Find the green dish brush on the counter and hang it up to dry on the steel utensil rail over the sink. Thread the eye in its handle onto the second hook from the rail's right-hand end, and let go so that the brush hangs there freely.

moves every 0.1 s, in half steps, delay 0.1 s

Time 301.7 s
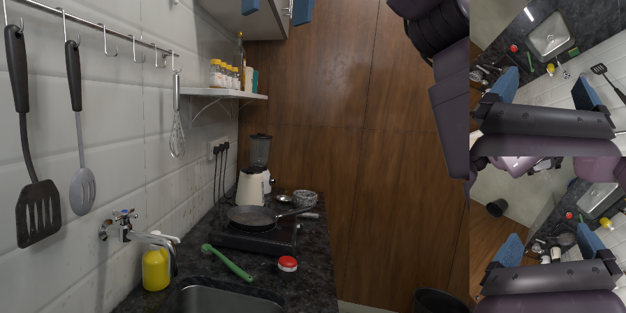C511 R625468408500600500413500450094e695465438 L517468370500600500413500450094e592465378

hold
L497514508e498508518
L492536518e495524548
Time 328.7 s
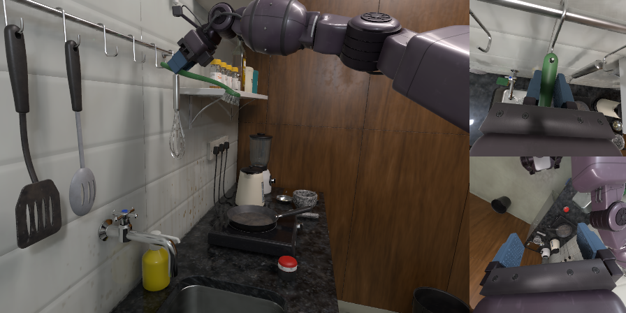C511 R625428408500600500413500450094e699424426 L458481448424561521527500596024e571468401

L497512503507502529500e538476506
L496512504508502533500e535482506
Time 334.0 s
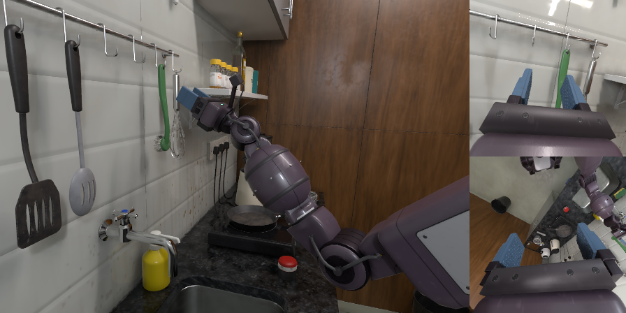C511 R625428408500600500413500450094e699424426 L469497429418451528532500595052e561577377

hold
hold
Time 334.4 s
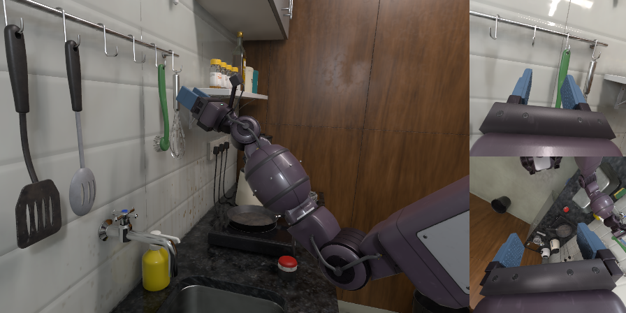C511 R625428408500600500413500450094e699424426 L469497429418451528532500595052e561577377

hold
hold
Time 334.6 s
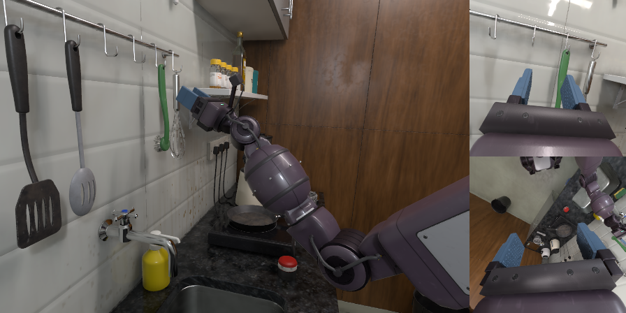C511 R625428408500600500413500450094e699424426 L469497429418450529533500594052e560577376

hold
hold
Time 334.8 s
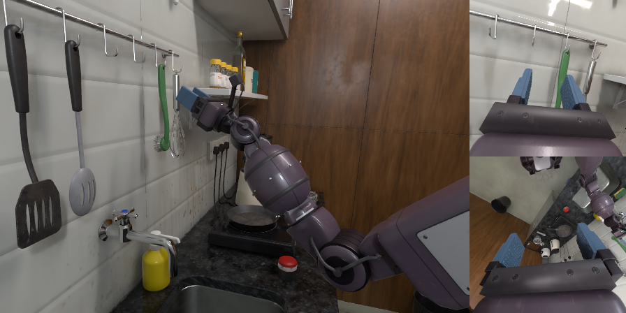C511 R625428408500600500413500450094e699424426 L469497429418451529533500594052e560577376

hold
hold
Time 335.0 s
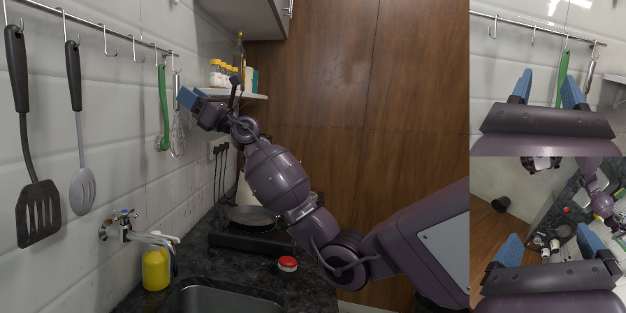C511 R625428408500600500413500450094e699424426 L469497429418450529533500594052e560577376

hold
hold
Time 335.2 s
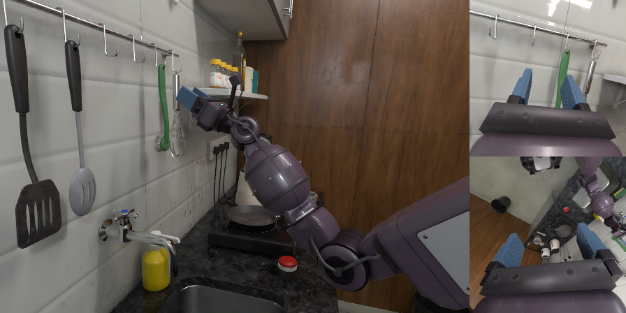C511 R625428408500600500413500450094e699424426 L469497429418451529533500594052e560577376

hold
hold
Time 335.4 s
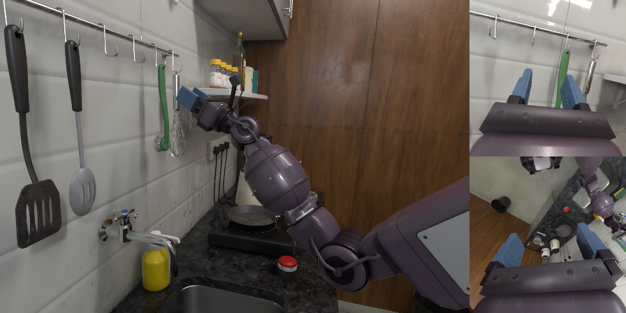C511 R625428408500600500413500450094e699424426 L469497429418451529533500594052e560577376

done
